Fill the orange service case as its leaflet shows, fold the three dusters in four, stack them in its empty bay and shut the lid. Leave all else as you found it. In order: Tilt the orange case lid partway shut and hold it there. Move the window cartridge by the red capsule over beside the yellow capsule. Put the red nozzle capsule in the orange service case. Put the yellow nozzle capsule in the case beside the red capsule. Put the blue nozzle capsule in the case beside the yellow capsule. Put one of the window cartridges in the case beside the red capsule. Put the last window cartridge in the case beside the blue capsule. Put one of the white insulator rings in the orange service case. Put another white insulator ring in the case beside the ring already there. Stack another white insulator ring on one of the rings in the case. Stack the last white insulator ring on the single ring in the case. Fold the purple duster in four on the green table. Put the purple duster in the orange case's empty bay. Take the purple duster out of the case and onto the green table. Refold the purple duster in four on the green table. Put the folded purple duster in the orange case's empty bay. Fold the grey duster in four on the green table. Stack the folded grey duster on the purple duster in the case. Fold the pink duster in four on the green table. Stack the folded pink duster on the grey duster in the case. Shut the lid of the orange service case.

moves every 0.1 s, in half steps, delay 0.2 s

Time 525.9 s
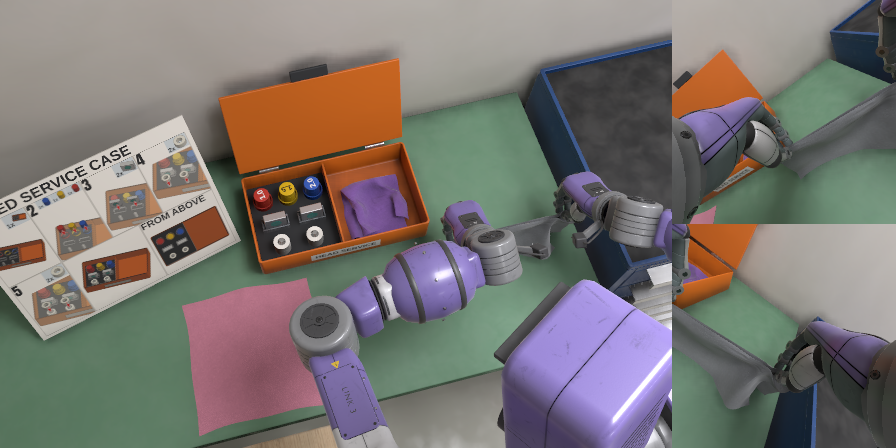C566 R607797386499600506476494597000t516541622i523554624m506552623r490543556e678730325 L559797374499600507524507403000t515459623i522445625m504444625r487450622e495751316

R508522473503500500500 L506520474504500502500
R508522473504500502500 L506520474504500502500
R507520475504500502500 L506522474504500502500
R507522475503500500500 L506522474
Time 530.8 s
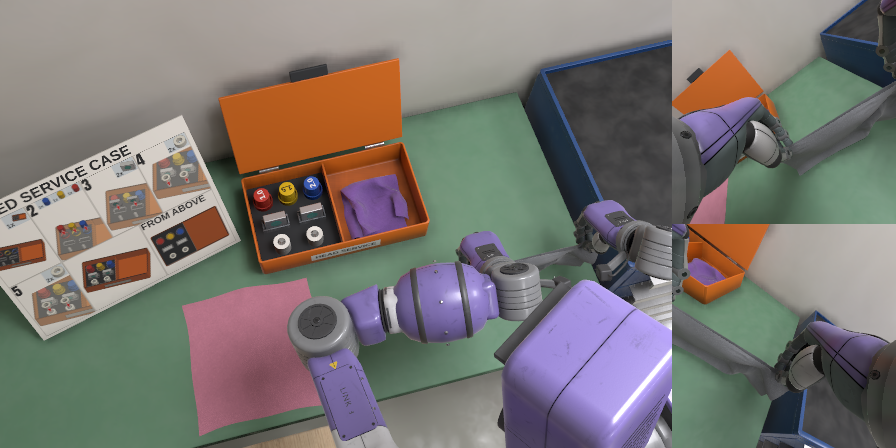C566 R611788368500600501476499597000t516541622i523554624m506552623r490543556e685729312 L563788357499600502524502403000t515459623i522445625m504444625r487450622e495750316

hold
hold
hold
hold
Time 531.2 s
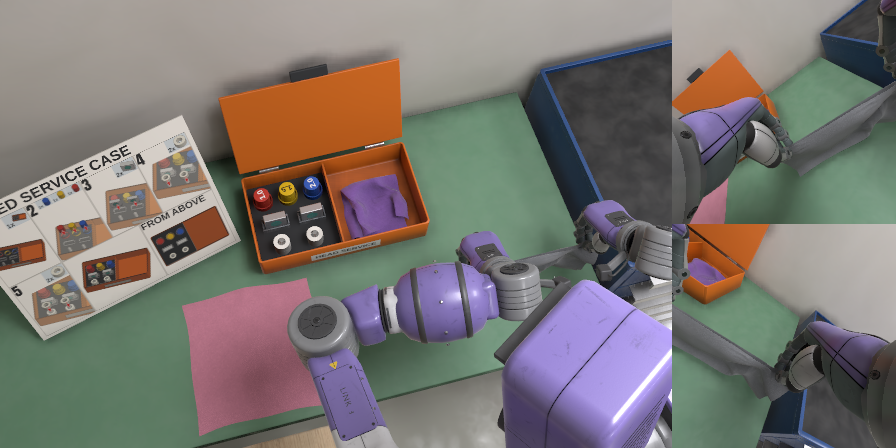C566 R611788368500600501476499597000t516541622i523554624m506552623r490543556e685729312 L563788357499600502524502403000t515459623i522445625m504444625r487450622e495750316

hold
hold
R497500517 L496500515
R493500532 L492500530
R492500537 L489500537
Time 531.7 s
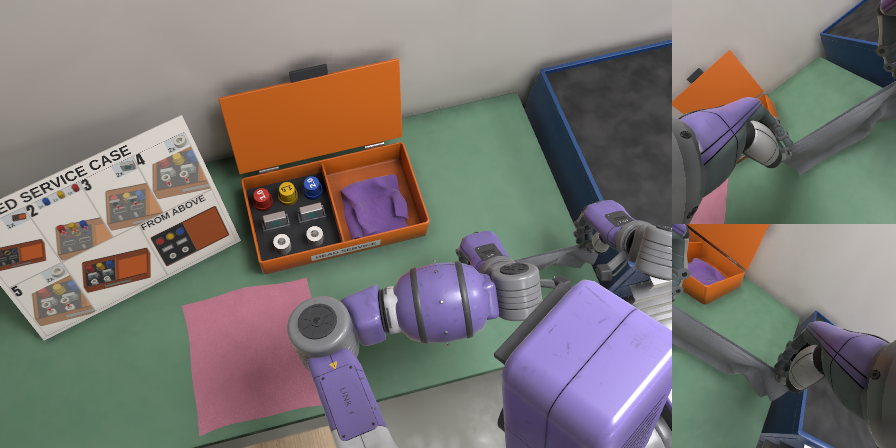C566 R611788369500600501476499597000t516541622i523554624m506552623r490543556e685729313 L563789357499600502524502403000t515459623i522445625m504444625r487450622e495750316

R492500537 L488500538
R491500536 L489500537
R491500536 L489500537
R492500537 L489500537
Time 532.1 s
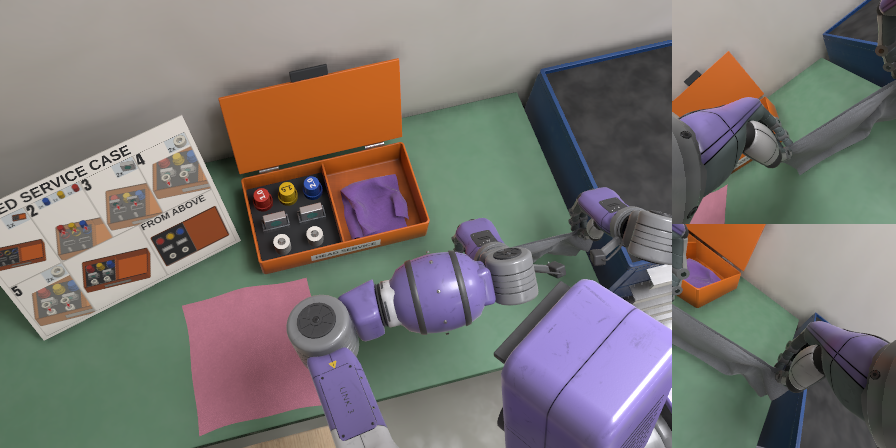C566 R609789377500600501476499597000t516541622i523554624m506552623r490543556e682729319 L561788364499600502524502403000t515459623i522445625m504444625r487450622e495749316

R491500539 L489502540
R491500539 L489502540e501490504
R491502536 L489502537e502488506
R491502536 L489502537
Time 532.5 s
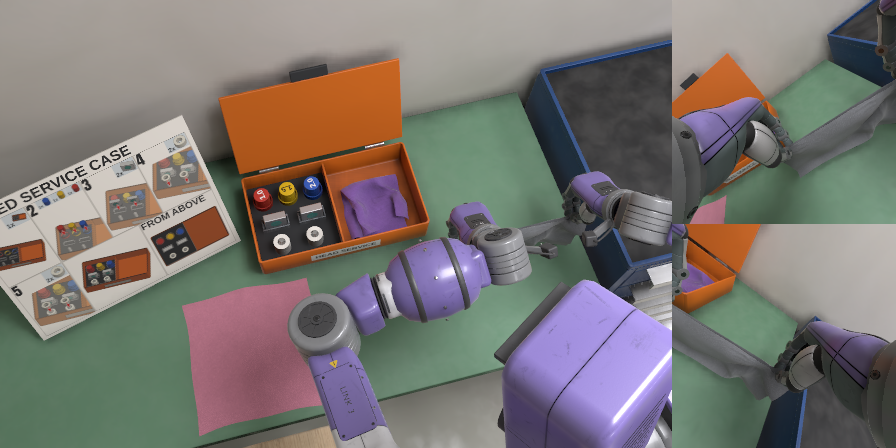C566 R607789384500600501476499597000t516541622i523554624m506552623r490543556e678729324 L559789372499600502524502403000t515459623i522445625m504444625r487450622e496748317

R491502536 L489502537
R492504537 L489502537
R492504537 L489504537
R491504536e482494523 L489504537
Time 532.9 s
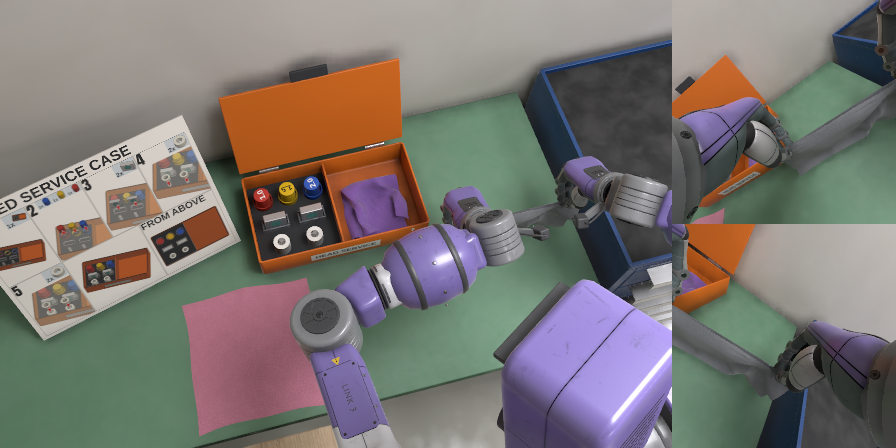C566 R605789392500600501476499597000t516541622i523554624m506552623r490543556e675729330 L557789380499600502524502403000t515459623i522445625m504444625r487450622e497747318

R492506530 L490506534
R498510511500500500500 L496512512499500498500
R505520489497500500500 L502520489497500500500
R509518474 L505518477
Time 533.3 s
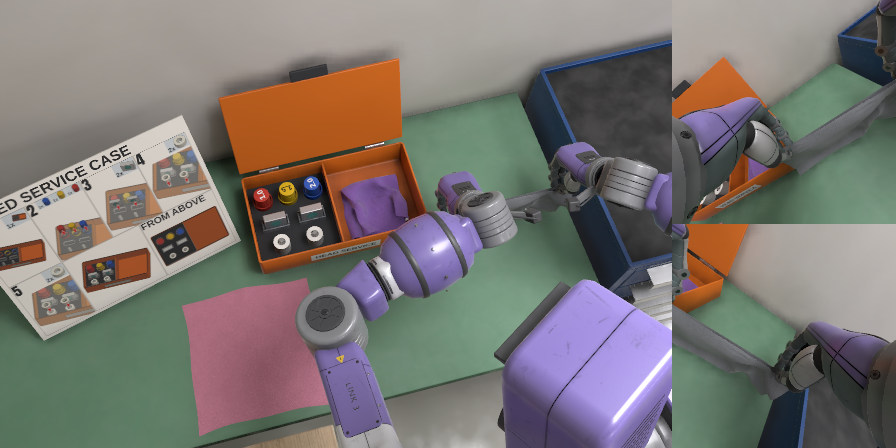C566 R603790399500600501476499597000t516541622i523554624m506552623r490543556e672729333 L555790387499600502524502403000t515459623i522445625m504444625r487450622e499747318

R508516470 L506516471
R508512470 L505514469
R508512470 L505512469
R508512470 L508512470
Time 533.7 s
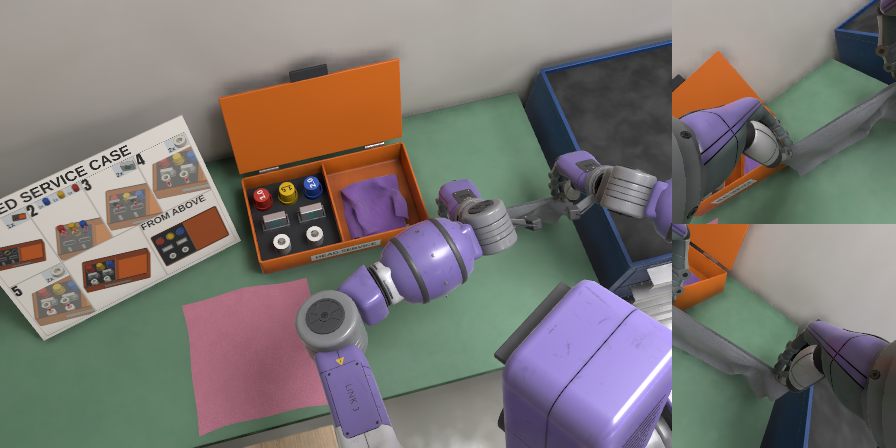C566 R605794394500600500476500597000t516541622i523554624m506552623r490543556e674730330 L557794382500600501524501403000t515459623i522445625m504444625r487450622e497750317

R510514469 L508512470
R510514469 L508514470500500500500e492506496
R508516470503500500500 L507516468
R506516471 L505516469503500500500
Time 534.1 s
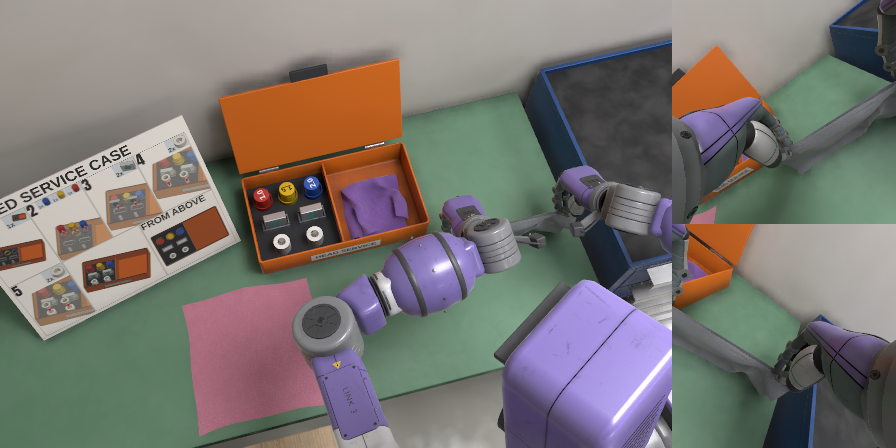C566 R606797387500600500476500597000t516541622i523554624m506552623r490543556e677730327 L558796375500600501524501403000t515459623i522445625m504444625r487450622e496752316

R509516471504500502500 L506516471504500502500
R509516471504500502500 L508518470504500502500
R508516473 L508516473503500500500
R505512482502500499500 L503510483
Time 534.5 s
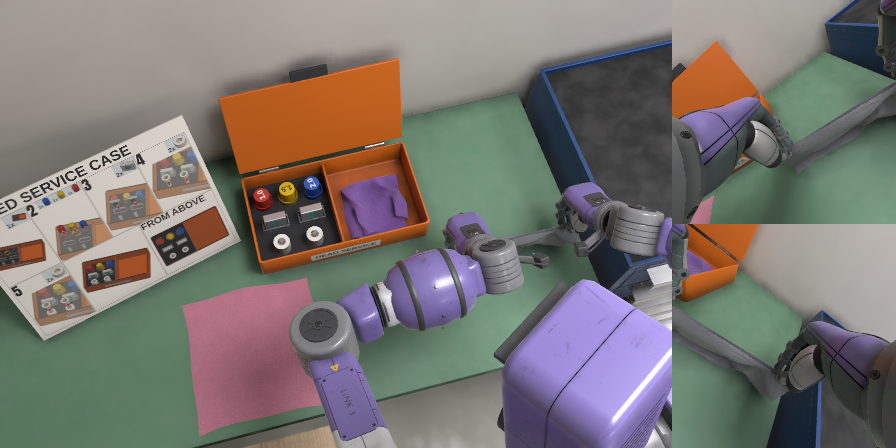C566 R608800381499600503476497597000t516541622i523554624m506552623r490543556e680731322 L560800369499600503524503403000t515459623i522445625m504444625r487450622e495755315

L501504494
hold
hold
L500500500501500502500
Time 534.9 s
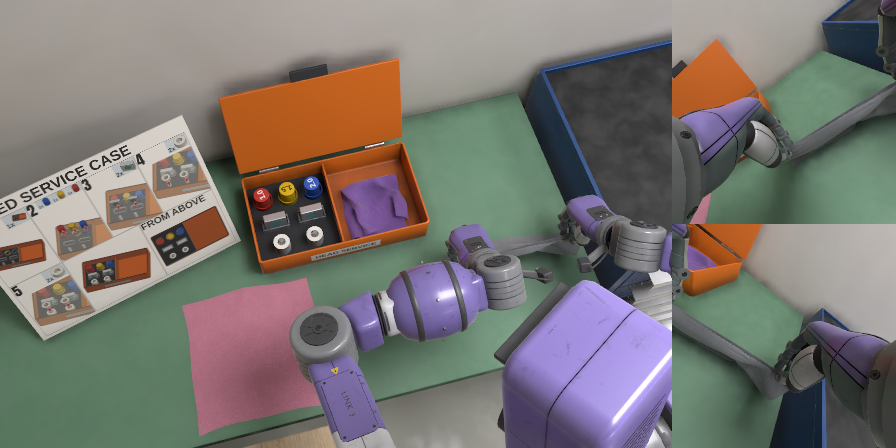C566 R609802378500600504476496597000t516541622i523554624m506552623r490543556e680731321 L560802366499600504524504403000t515459623i522445625m504444625r487450622e495756314

L498498501
R499498508498500501500 L496498508499500498500
R497498517497500500500 L494500516496500498500
R493500522496500498500 L493500522494500499500
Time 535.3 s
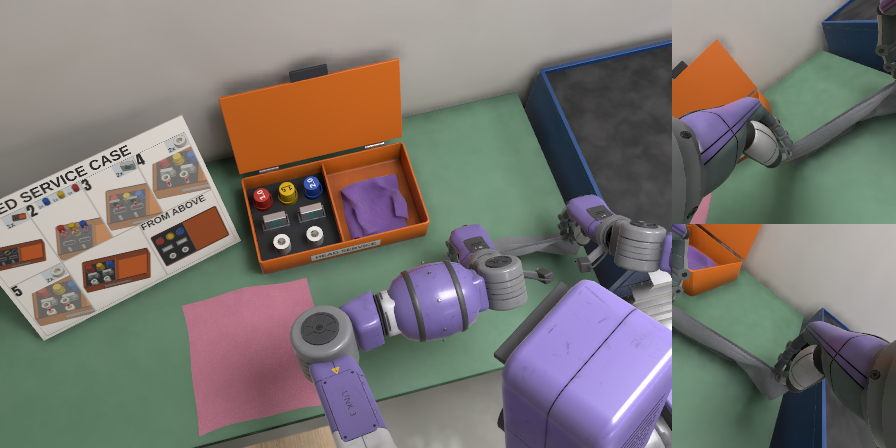C566 R608802379499600504476496597000t516541622i523554624m506552623r490543556e680731322 L560802367499600504524504403000t515459623i522445625m504444625r487450622e495756314

R495500523496500498500 L495500523
R496502522497500500500 L493502522497500500500
R497504520497500500500 L494504519497500500500
R497510517 L494510516
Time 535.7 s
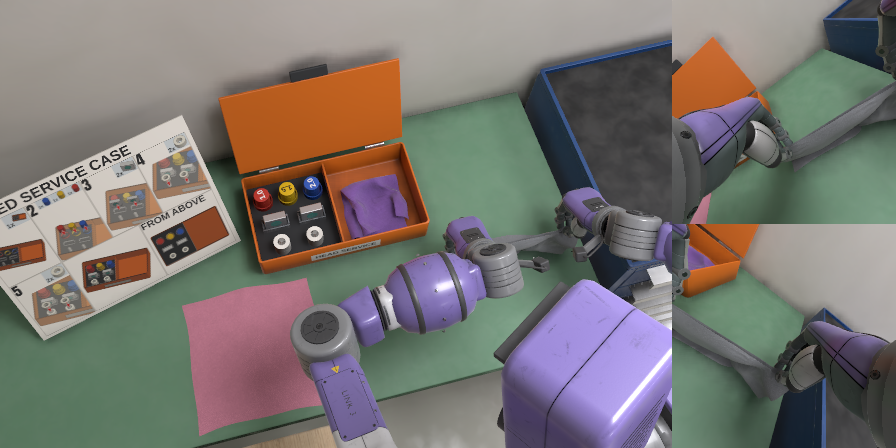C566 R607802383500600501476499597000t516541622i523554624m506552623r490543556e678731325 L559802371499600502524502403000t515459623i522445625m504444625r487450622e496755315

R498514514 L495516513e501498502
R499518508 L497518510
R499520506 L497518507
R500522503 L500522503
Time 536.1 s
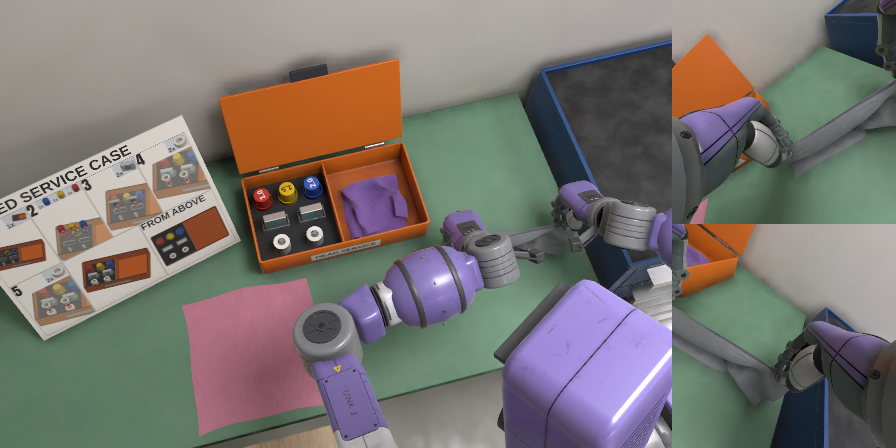C566 R607804386500600500476500597000t516541622i523554624m506552623r490543556e676732328 L558804374500600500524501403000t515459623i522445625m504444625r487450622e497755315

R501522502 L498522501
R501520502 L498522501
R500520500 L498520501
L500514500
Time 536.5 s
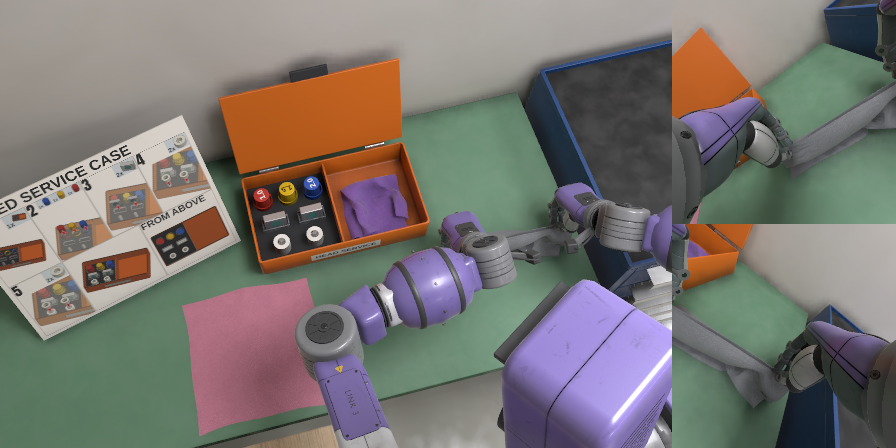C566 R607808387500600500476500597000t516541622i523554624m506552623r490543556e675733329 L558808375500600501524501403000t515459623i522445625m504444625r487450622e497757314

R502504499
hold
hold
hold
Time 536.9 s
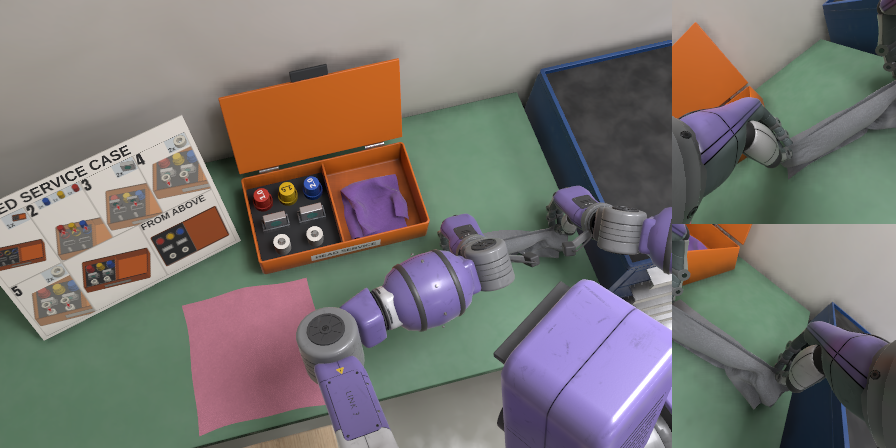C566 R607810387500600500476500597000t516541622i523554624m506552623r490543556e675734329 L558811375500600501524501403000t515459623i522445625m504444625r487450622e497758314

R501484502503500500500 L500486500503500500500
R501468502507500503500 L500470500508500501500
R503460500510500503500 L500464500512500504500
R502462499511500502500 L500466500513500505500
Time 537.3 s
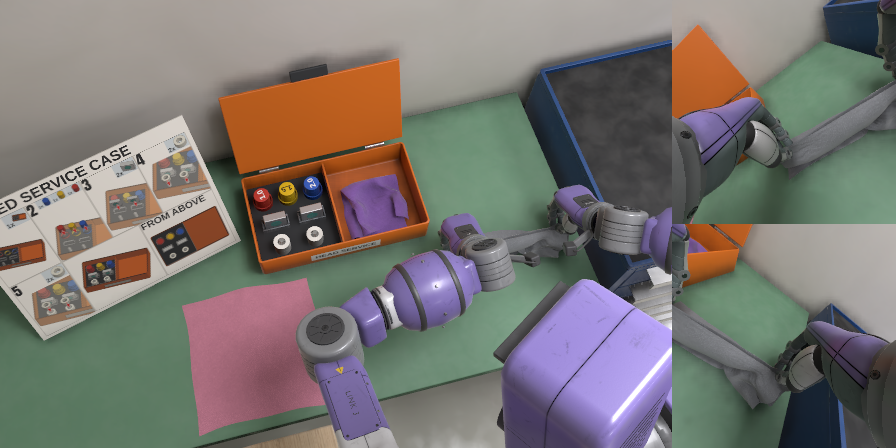C566 R607807387500600502476498597000t516541622i523554624m506552623r490543556e676733328 L558807375499600503524504403000t515459623i522445625m504444625r487450622e497757314

R500462503514500502500 L501468504515500504500e496484505
R501462504515500504500 L500468507518500505500
R500462507518500505500 L500468510521500505500
R501462509521500505500 L500470510523500505500
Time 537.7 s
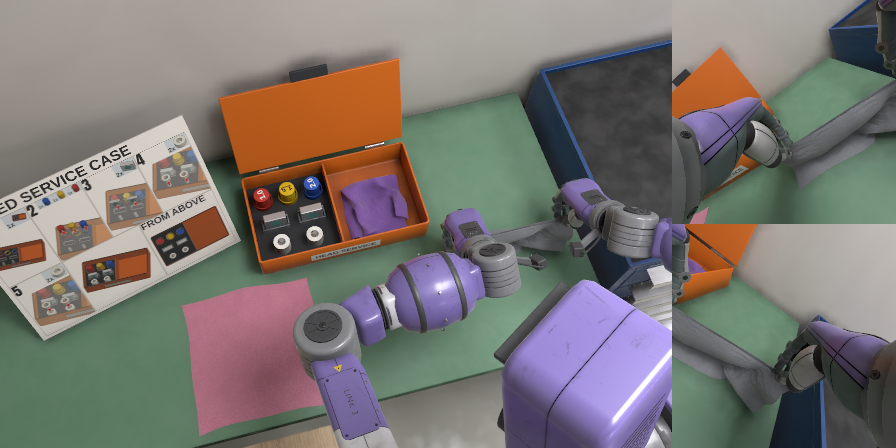C566 R607798388497599514476486596000t516541622i523554624m506552623r490543556e678732325 L558800376496599517523517404000t515459623i522445625m504444625r487450622e496754315

R501464512522500507500 L499474513523500505500
R500466514525500507500 L499478516525500507500
R498474518526500506500 L498484521525500507500
R496480525526500506500 L495490523523500505500e502496503
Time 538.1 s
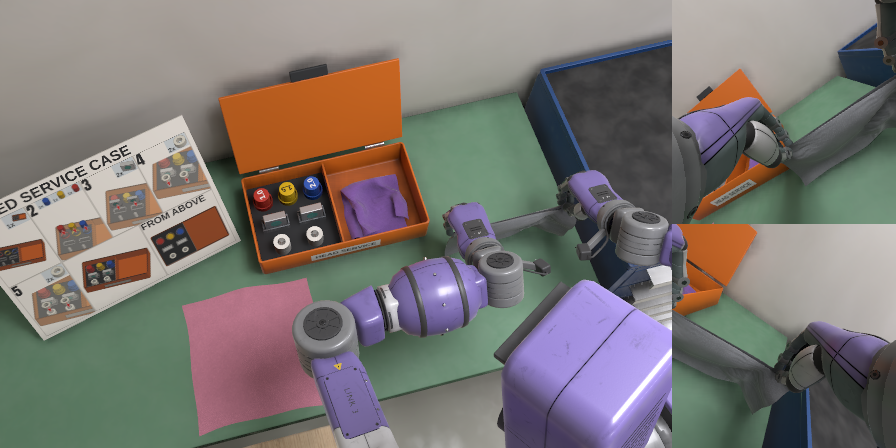C566 R606791391493596528477471593000t516541622i523554624m506552623r490543556e680731321 L558794379492595532522533408000t515459623i522445625m504444625r487450622e496753315

R495488531526500506500 L492494527523500505500
R493494535525500507500 L492496530523500505500
R493498535526500509500 L492498530522500507500
R493498532525500507500 L491500529521500505500
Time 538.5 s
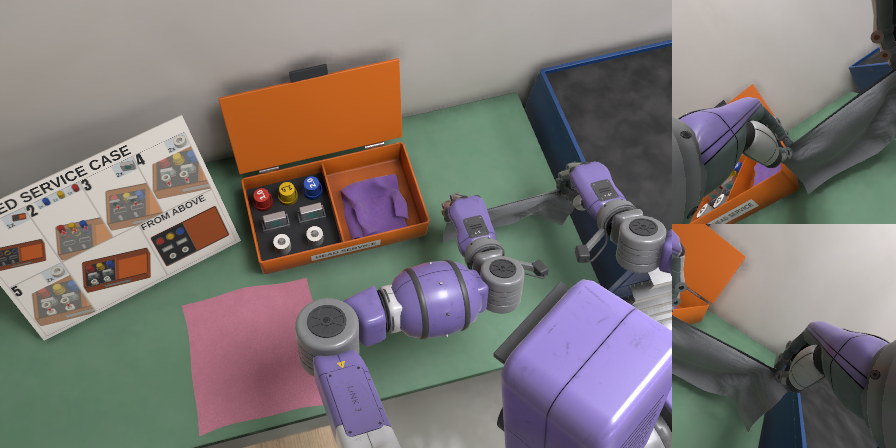C566 R605787398489587547479452585000t516541622i523554624m506552623r490543556e680732322 L557792387488586549520550416000t515459623i522445625m504444625r487450622e497753316

R495498521517500503500 L494502519514500502500
L497502507506500501500
R501500502
hold
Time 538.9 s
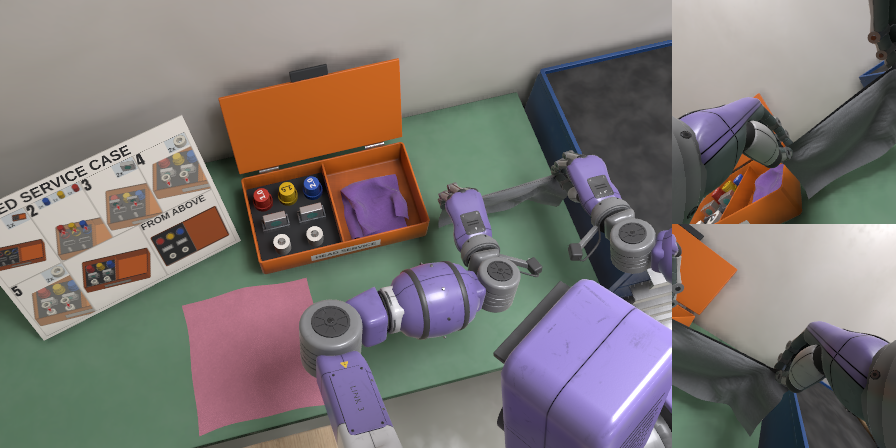C566 R604787402487582555480443580000t516541622i523554624m506552623r490543556e678734324 L556792390486582556520557421000t515459623i522445625m504444625r487450622e498754316

hold
hold
hold
hold
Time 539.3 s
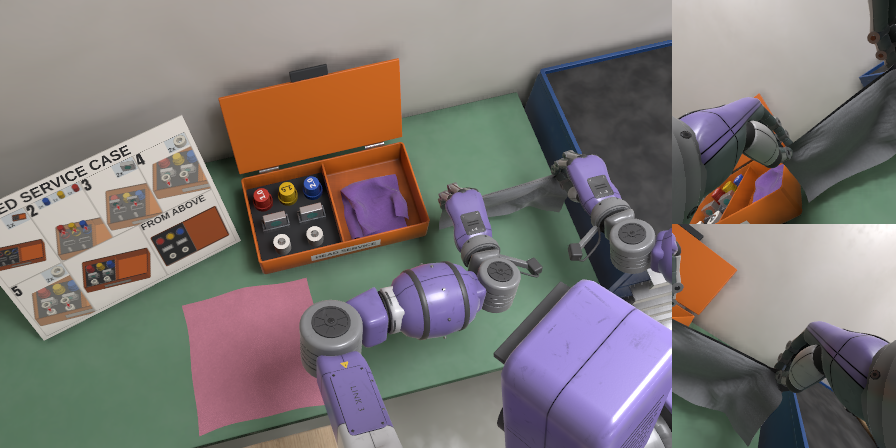C566 R604787402487582555480443580000t516541622i523554624m506552623r490543556e678734324 L556792390486582556519557421000t515459623i522445625m504444625r487450622e498754316

hold
hold
hold
hold
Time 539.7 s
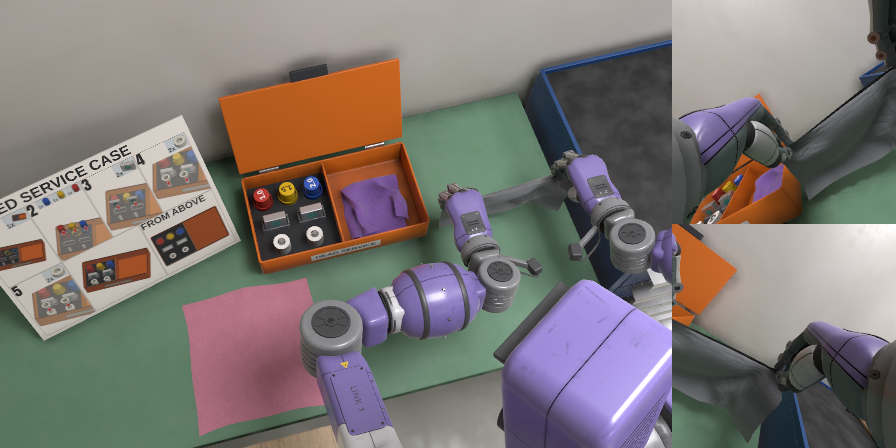C566 R604787402487582555480443580000t516541622i523554624m506552623r490543556e678734324 L556792390486582556519557420000t515459623i522445625m504444625r487450622e498754316

hold
hold
hold
hold
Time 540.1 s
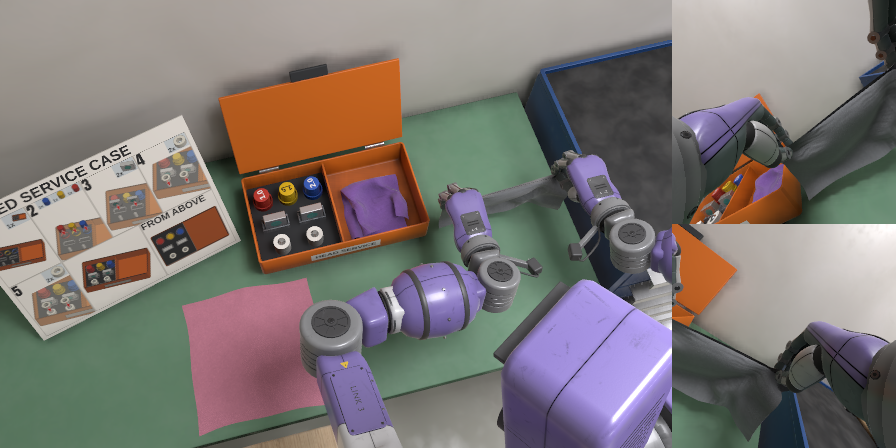C566 R604787402487582555480443580000t516541622i523554624m506552623r490543556e678734324 L556792390486582556519557420000t515459623i522445625m504444625r487450622e498754316

hold
hold
hold
hold
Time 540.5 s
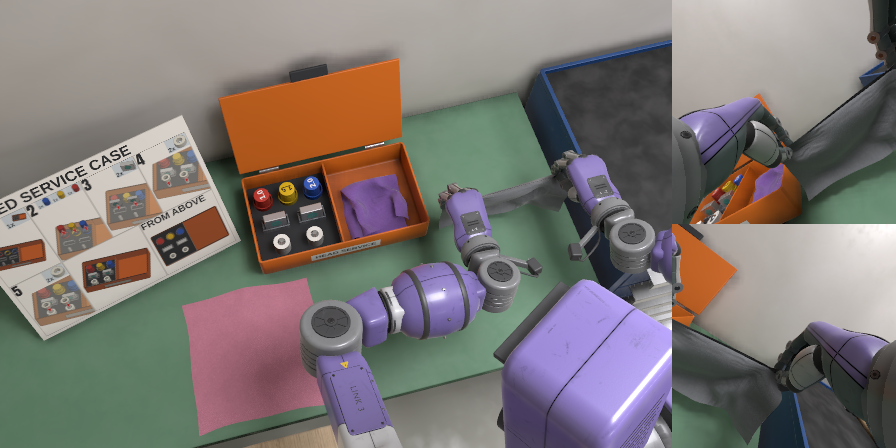C566 R604787402487582555480443580000t516541622i523554624m506552623r490543556e678734324 L556792390486582556519557420000t515459623i522445625m504444625r487450622e498754316

hold
R501472502 L498472501e496480505
R500444503 L498444504e491466509
R498432504 L496430505e491462509
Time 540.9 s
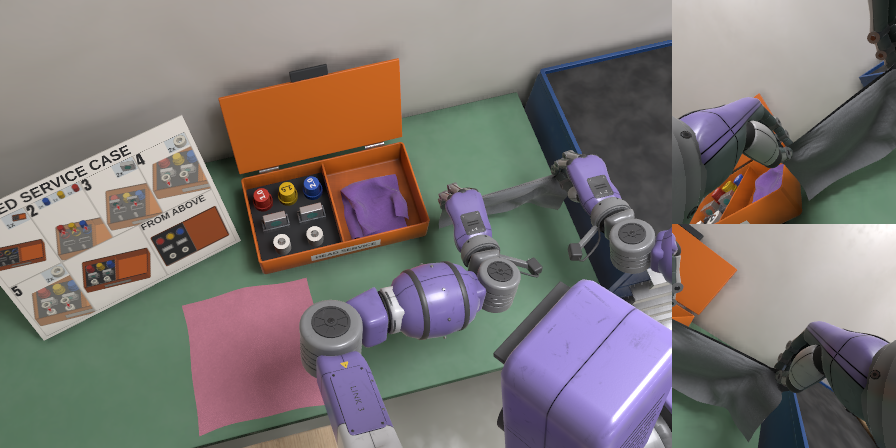C566 R604785402487582555480443580000t516541622i523554624m506552623r490543556e679733324 L556790390486582556520557420000t515459623i522445625m504444625r487450622e497753316

R492436503 L492436503e489466505
R478442503 L480436502e478466501
R458456503 L465448503e467470494
R442474502e469496546 L448466503e455478485
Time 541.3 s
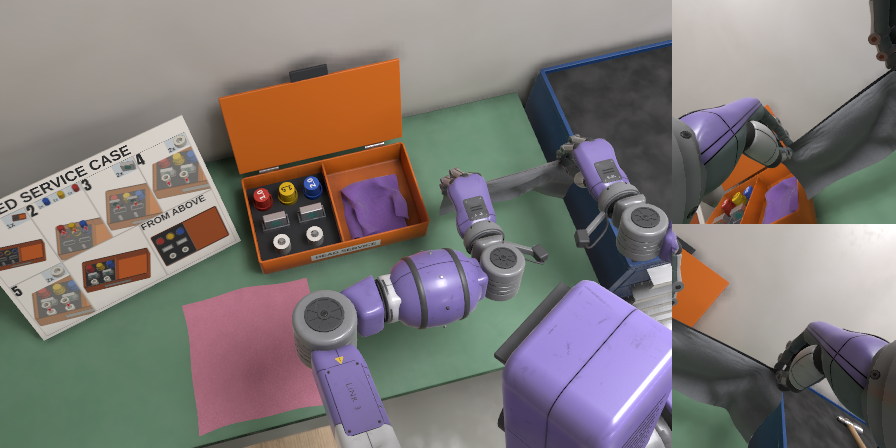C566 R602772403487582555480443580000t516541622i523554624m506552623r490543556e679730323 L554776391486582556519558421000t515459623i522445625m504444625r487450622e494745317

R432486501e460494555 L437478501e447484476
R431494500 L431492500e446492472
R433502499 L432498501e446494469
R434504500 L434502500e450494467
